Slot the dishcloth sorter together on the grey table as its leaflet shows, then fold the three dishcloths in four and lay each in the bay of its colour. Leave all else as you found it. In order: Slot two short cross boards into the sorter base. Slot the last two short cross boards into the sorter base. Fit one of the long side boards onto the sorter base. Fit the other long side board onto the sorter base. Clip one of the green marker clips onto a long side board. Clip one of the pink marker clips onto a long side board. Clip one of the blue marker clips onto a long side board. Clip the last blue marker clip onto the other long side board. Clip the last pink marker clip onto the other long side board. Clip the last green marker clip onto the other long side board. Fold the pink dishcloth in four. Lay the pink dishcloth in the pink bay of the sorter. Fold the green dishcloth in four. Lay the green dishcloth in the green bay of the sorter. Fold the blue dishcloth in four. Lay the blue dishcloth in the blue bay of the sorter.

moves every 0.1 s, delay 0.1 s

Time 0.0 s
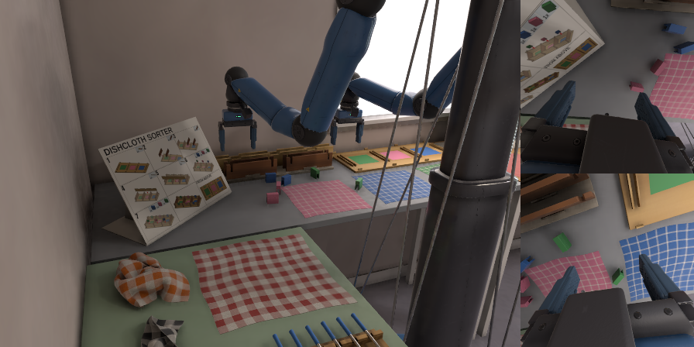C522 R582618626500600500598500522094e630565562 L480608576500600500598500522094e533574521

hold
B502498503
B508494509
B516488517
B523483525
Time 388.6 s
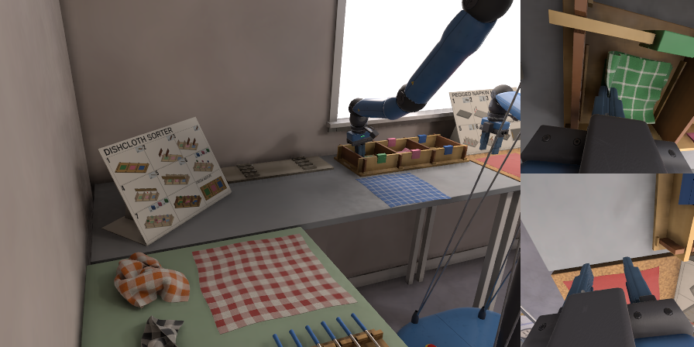C522 R733633642499600501466499594048e742582562 L606647655515598509594483531003e622564578

hold
hold
L501499500500500499510
L501498500500500499515
L501498500
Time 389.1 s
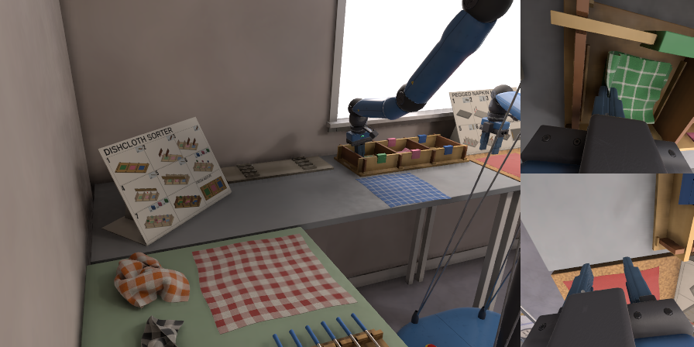C522 R733633642499600501466499594048e742582562 L606646655516598509593482531007e622564578

L501498500
hold
hold
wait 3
L500497500
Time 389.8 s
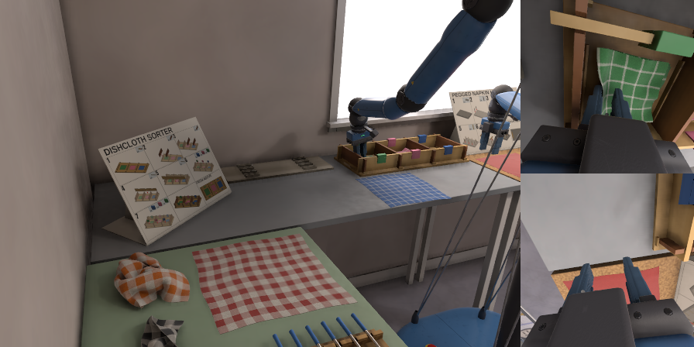C522 R733633642499600501466499594048e742582562 L606646655516598509593482531018e622564578

L501494500
L501488500
L501483500500500501500
L501479499
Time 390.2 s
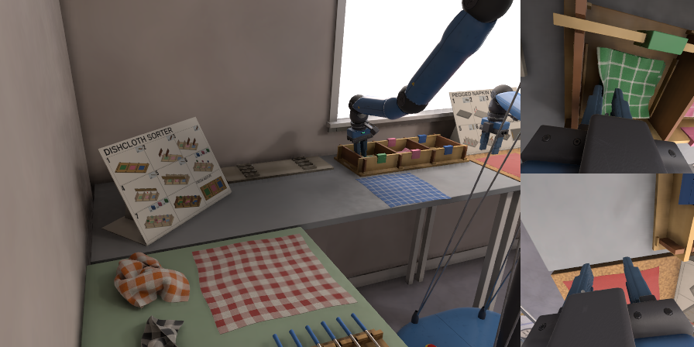C522 R733633642499600500466499594048e742582562 L606641655515598509594483531018e623565576

L502478498500500501504
L503481496498499503500
L505485493496499505508
L507486491496499506500
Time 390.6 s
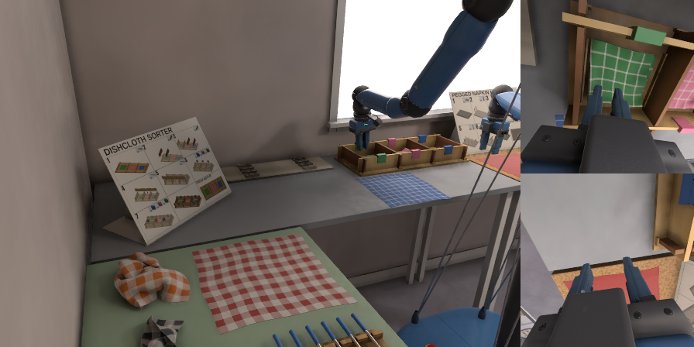C522 R733633642499600501466499594048e742582562 L608632653509599506594489532026e626568573

L508488490495499507509
L507490491496500506500
L505493493497500504500
L503496495497499503500
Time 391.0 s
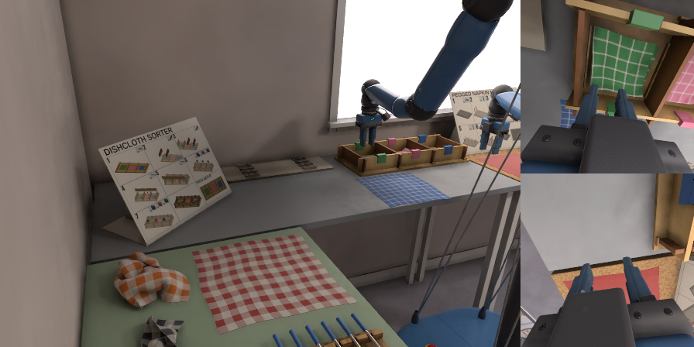C522 R733633642499600501466499594048e742582562 L611628649501600501594499534029e629570571

L502497497
hold
hold
hold
R497500498 L500499498500502500500
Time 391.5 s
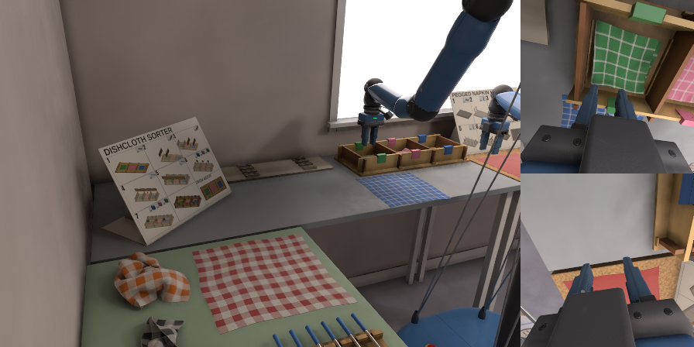C522 R733633642499600501466499594048e742582562 L611628649500600500594500534029e630570571

R493500496 L501500495500504500503
R487500494500501500500 L501500491500507500500
R481500491 L501500487500510500504
R476500488 L501501483500513500500
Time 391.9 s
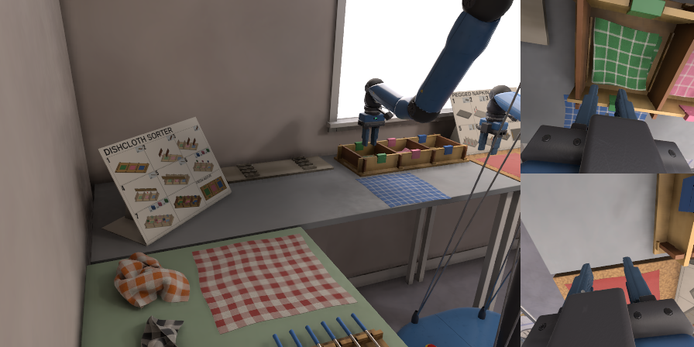C522 R729633640500600500467499594048e742582561 L611628646500600500597500526029e630572567

R474500487499501500500 L501501481500515500506
R473500487 L502501480500515500500
R473501487500501500497 L502501480500515500500
R473501486 L502501481500516500500
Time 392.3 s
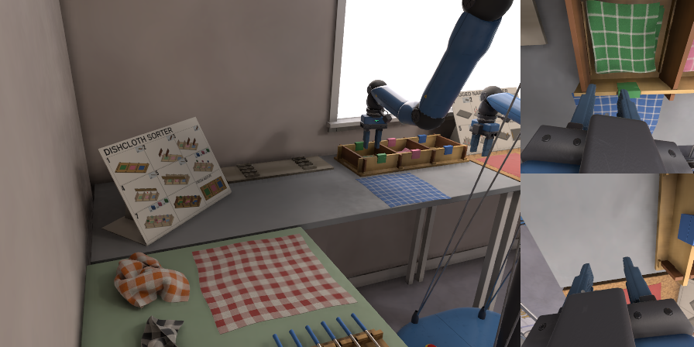C522 R717633634500600500468500595048e743582559 L612628638500600500600500504036e632576559

R472500486 L502500481500516501503
R472500487 L502500481500515501500
R473500487 L502501481499515500500
R473500487499501501500 L501501481499515500500
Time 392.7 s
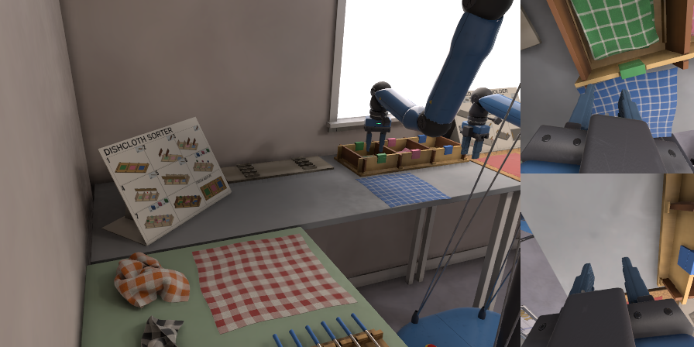C522 R703633628501600500468500595045e744582559 L613628628499600500597501477039e634579551

R472501487 L501501481500515500503
R472501487500501500500 L502502481500515500500
R473501486500501500497 L502503481500515500500
R473500486 L502505481500516500500
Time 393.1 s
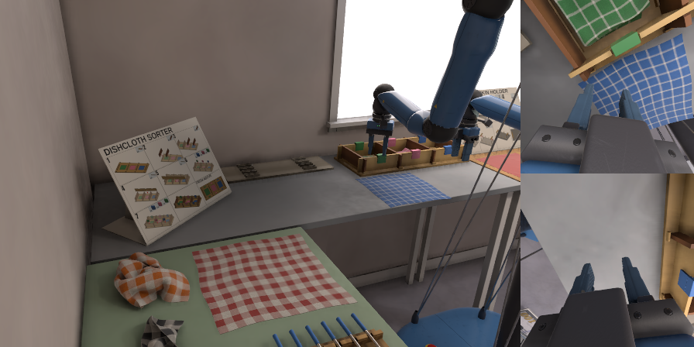C522 R693634623501600500470500595045e743582561 L613629621500600501591501458042e636581543

R473501487 L502506482500516500500
R473502487 L502507483500515500500
R472503487 L502507483499515500500
R472504488500501500500 L502507483499515500500
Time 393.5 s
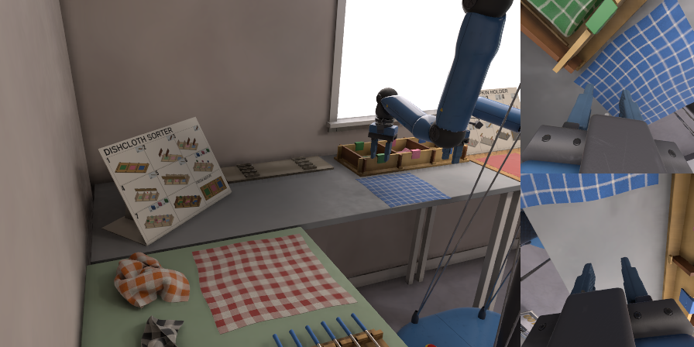C522 R681635617501600500470500595042e739582564 L614632613500600501578501438042e637582536

R473505488 L502507483500515500500
R473504487 L502507482500515500500
R473504486499500501500 L502506482500515500500
R473504487 L502507483500515500500
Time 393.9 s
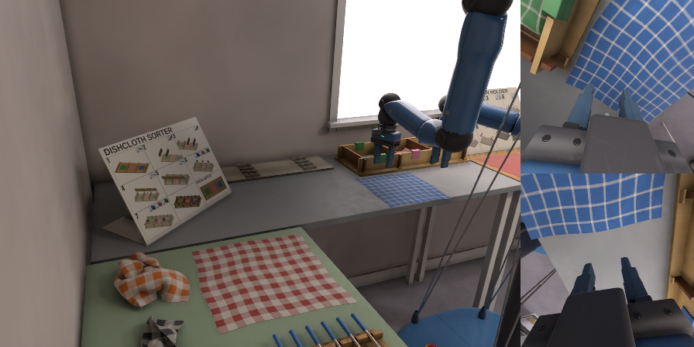C522 R668637612501600500471500596042e733582568 L615635605500600500562500421042e640582528

R473505488 L502507483500515500500
R473505488500501500500 L502507483500515500500
R473504487 L502507483500515500500
R477503489 L502506485500513500500
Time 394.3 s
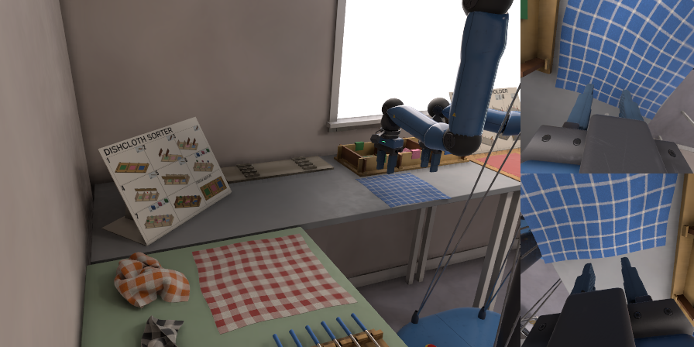C522 R656639606501600500472501596042e726581570 L615638598500600500542500409042e642582521

R483502492 L501504489500510500500
R489501494 L501503493500507500500
R493501497 L501502496500504500500
L501501498
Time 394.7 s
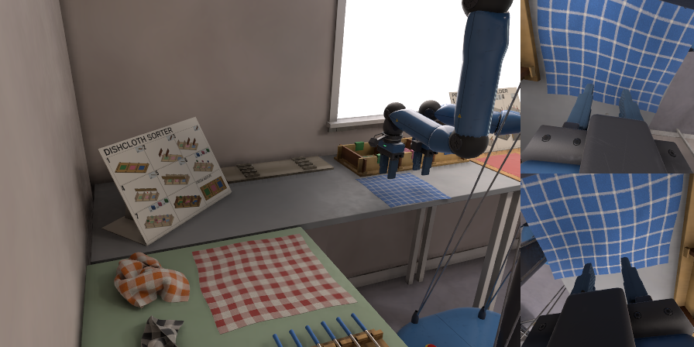C522 R649640603501600500472500596042e722580571 L616640593500600501529500404042e643582518

R499500500
hold
hold
R500502499 L500501500
R500505499 L499504500
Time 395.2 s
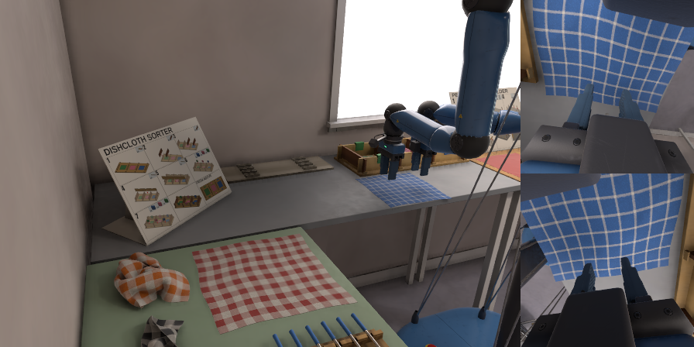C522 R649640603501600500472500596042e722580571 L616640593500600501528500404042e643582518

R500509500500501501500 L499509500
R500513500 L499514500499501500500
R500517500 L499517501
R500518500 L500518500
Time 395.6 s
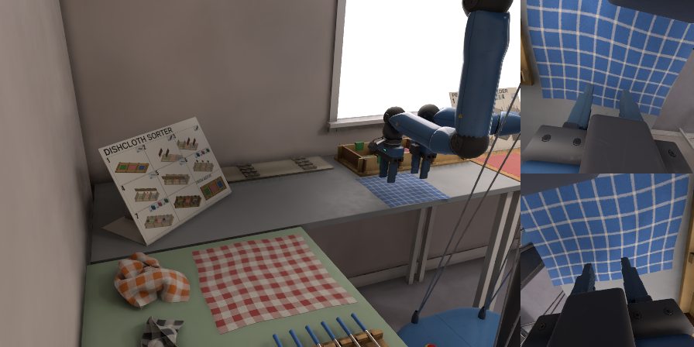C522 R649645603500600500473500596042e722580571 L616645593500600500527500404042e643582519

R500516500 L500516500
R500513499 L500513500
R500508499 L500508500
R501505500 L500505500
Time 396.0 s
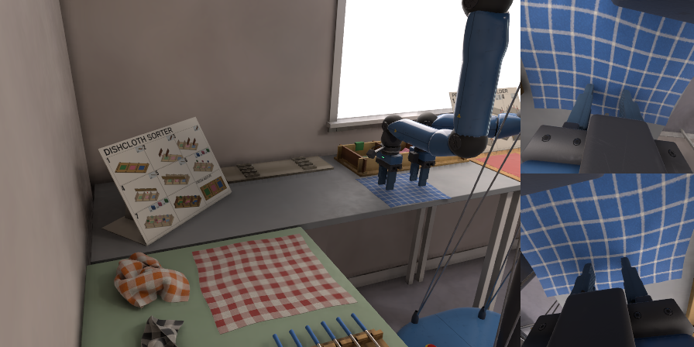C522 R649652603500600500473500596042e721579571 L615652593500600500527499404042e643582519

hold
hold
hold
R500500500
R500501500 L500501499
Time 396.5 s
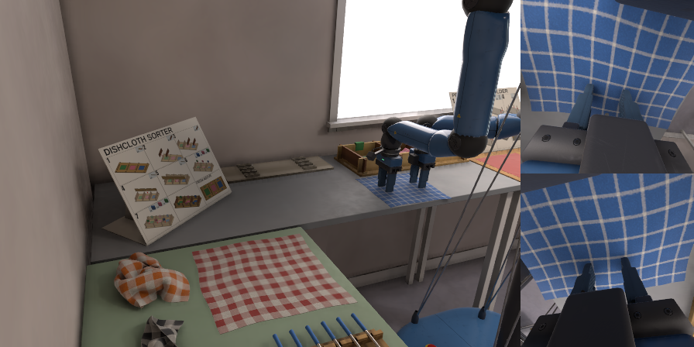C522 R649653603500600500473500596042e721579571 L615653593500600500527500404042e643582519

L500503499
R500501500 L500503500
R500501500 L500502501
R500501500 L500502500
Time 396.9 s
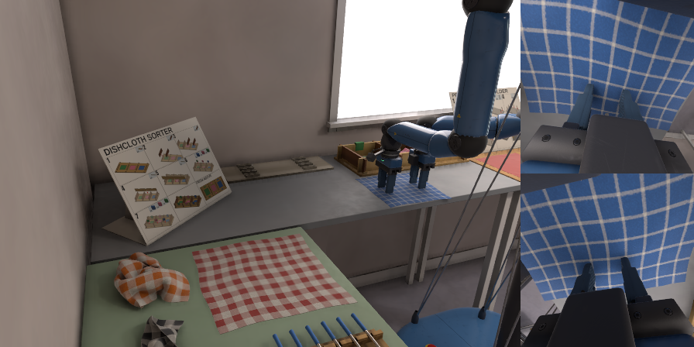C522 R649653603500600500473500596042e721579571 L615654593500600500527500404042e643582520

R500501500500500500496 L500503500500500500496
R500501500
R500502500500500500495 L500502500
hold
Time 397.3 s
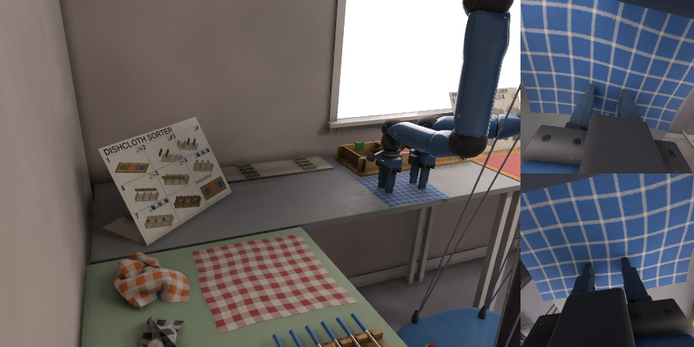C522 R649653603500600500473500596042e721579571 L615654593500600500527500404038e643582520

hold
hold
R500501500500500500496 L500503499500500500495
hold
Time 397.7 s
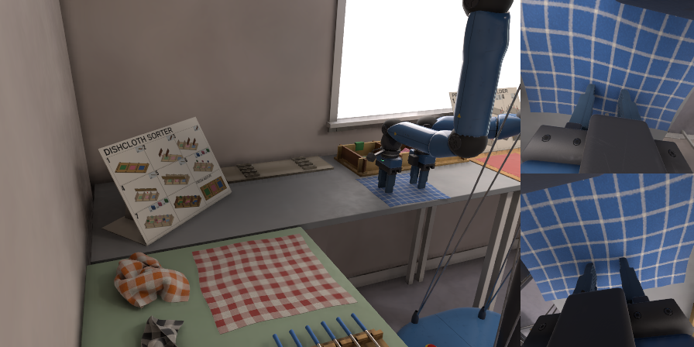C522 R649653603500600500473500596034e721579571 L615654593500600500527500404033e643582520

R500502500
hold
R500502500500500500495 L500502500500500500496
R500501500
hold
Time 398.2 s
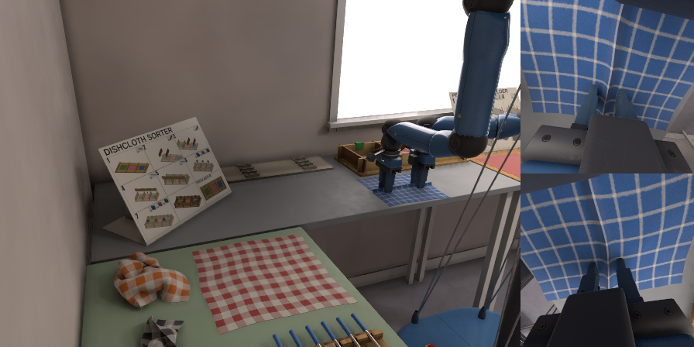C522 R649653603500600500473500596029e721579571 L615654593500600500527500404029e643582519

hold
R500502500500500500496 L500503499500500500495
hold
L500502499
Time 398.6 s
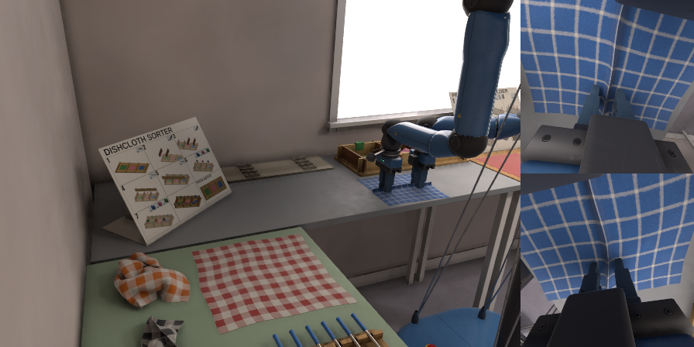C522 R649653603500600500473500596025e721579571 L615654593500600500527500404024e643582519

R500501500
R500501500500500500495 L500503500499500500496
hold
R500502500 L500502499500500500500
hold
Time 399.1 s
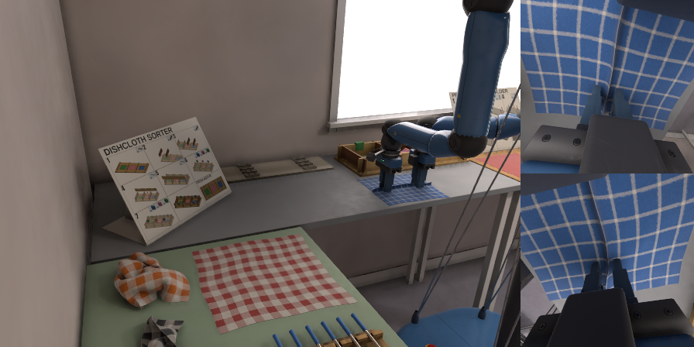C522 R649653603500600500473500596020e721579571 L615654593500600500527500404020e643582520

R500502500500500500496 L500502500500500500496
hold
L500503500
R500501500
R500501500500500500496 L500502500500500500495
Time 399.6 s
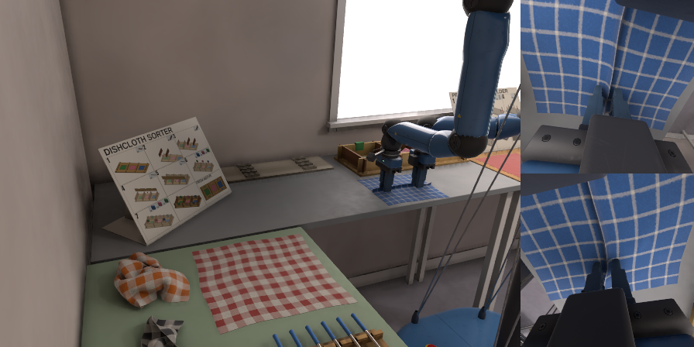C522 R649653603500600500473500596016e721579571 L615654593500600500527500404017e643582519

R500502501
hold
hold
R500501500500500500496 L500503499500500500497
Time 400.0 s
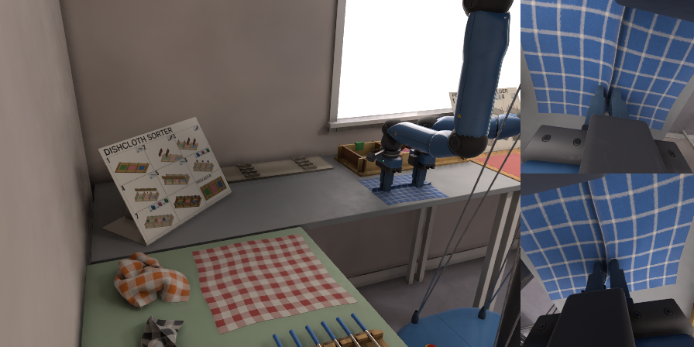C522 R649653603500600500473500596013e721579571 L615654593500600500527500404012e643582519

L500503499499500500497
R500502501 L500502500499500500497
hold
R500502500500500500497
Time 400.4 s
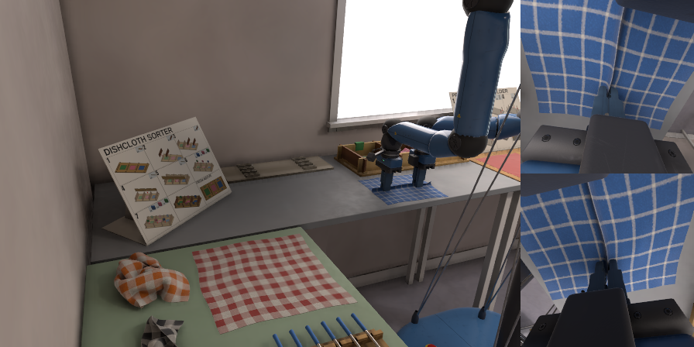C522 R649653603500600500473500596003e721579571 L615654593500600500527500404004e643582520

hold
R500502500500500500505
hold
R500502500500500500495 L500503499500500500495
L500502499
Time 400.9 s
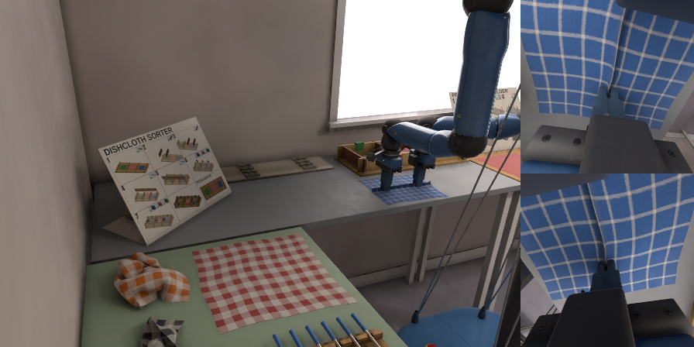C522 R649653603499600500473500596005e721579571 L615654593499600500527500404005e643582520

hold
hold
hold
hold
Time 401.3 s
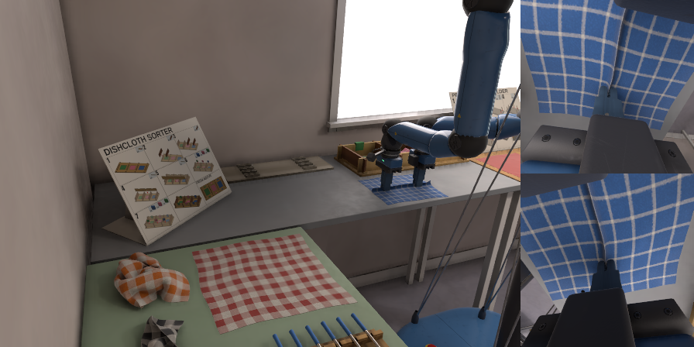C522 R649653603499600500473499596002e721579571 L615654593499600500527500404002e643582519

hold
hold
L500503499
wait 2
R500500501 L500500500
R500496502 L500497500
R499490503 L500491502
R499485503 L499485503500500499500
R499481505499499499500 L499482504
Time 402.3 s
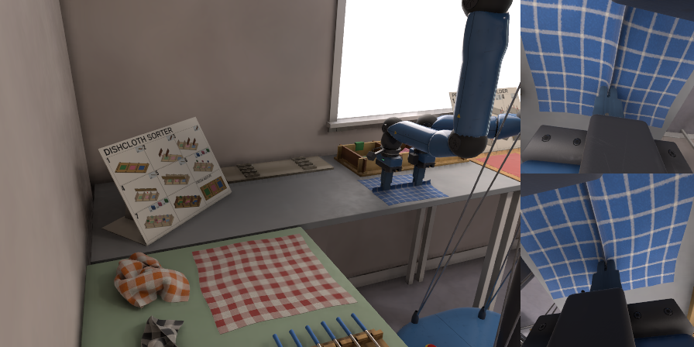C522 R648650604499600500473500596002e721579571 L615650594500600500527500404002e643582520

R499480508 L499480506
R498480511 L499480509500499500500
R497481513500499500500 L498481511
R497482514 L498482512499499500500
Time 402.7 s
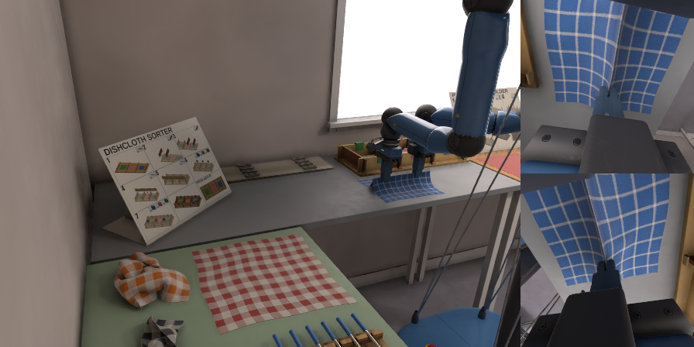C522 R648642607500600499472501596002e719579573 L615642597500600500528500404002e642582522

R498483515500499500500 L498483514499498500500
R498484516500499500500 L498483515
R497484517501498500500 L498484515500499500500
R497486518 L498486516500499500500
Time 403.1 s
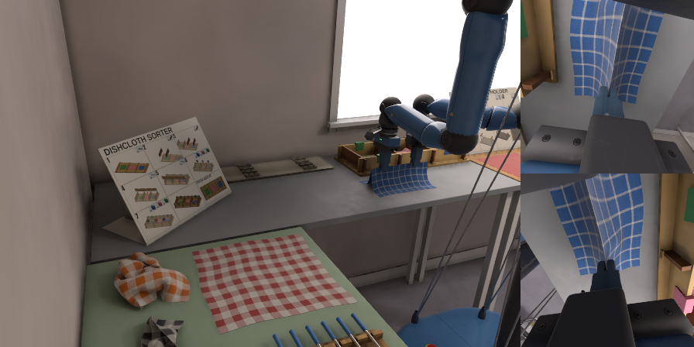C522 R647635614500600499470501595002e716577576 L614635603500600499530499405002e639582529

R498488518500499499500 L498487518
R498488519500499500500 L498488519500499500500
R497488520500499500500 L498488519
R497488520500499500500 L497488519500499500500
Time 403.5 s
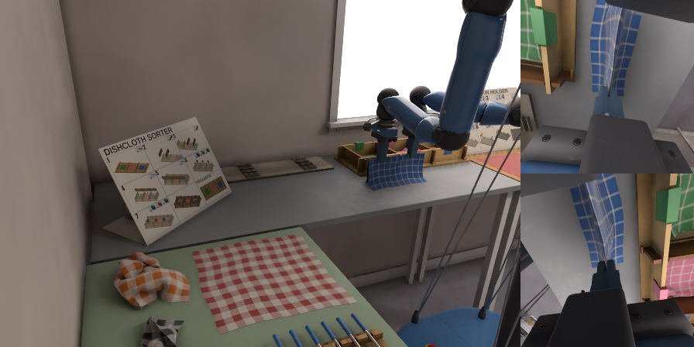C522 R646629622500600500468500595002e713575581 L613629611500600499532499405002e637582537

R497488519500499500500 L497489518501498500500
R498490516 L498490515
R499492513 L499492511
R499495508500499500500 L499494508
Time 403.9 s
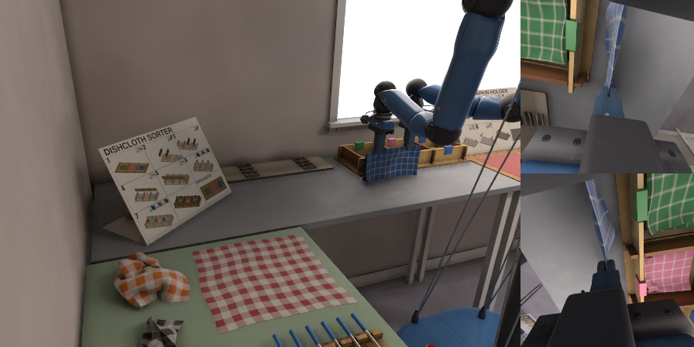C522 R645624630500600499467501594002e710573585 L612625619500600500533500406002e635580544

R499497505 L499497505
hold
hold
hold
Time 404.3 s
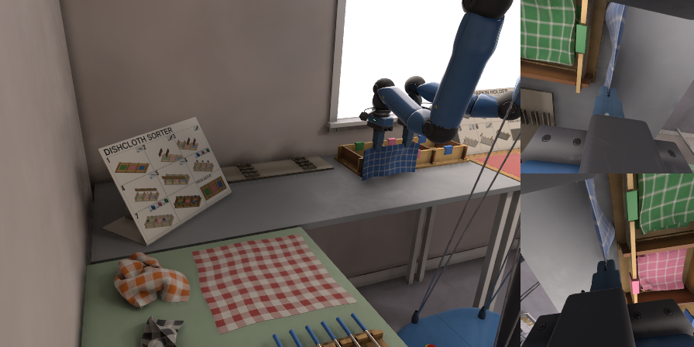C522 R644623632500600499466501594002e709573586 L612624620500600500533500406002e635580545

hold
hold
hold
hold
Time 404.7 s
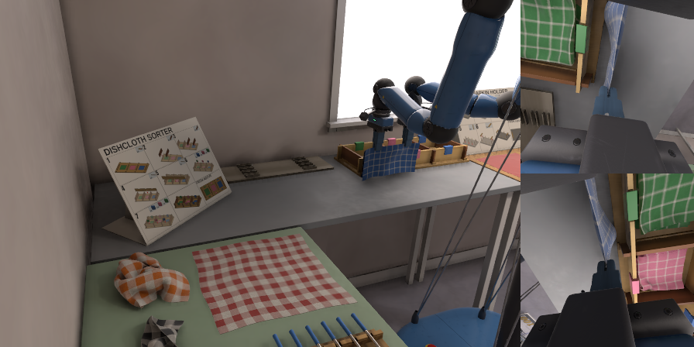C522 R644623632500600499466501594002e709573586 L612624620500600500533500406002e635580545

hold
hold
hold
hold
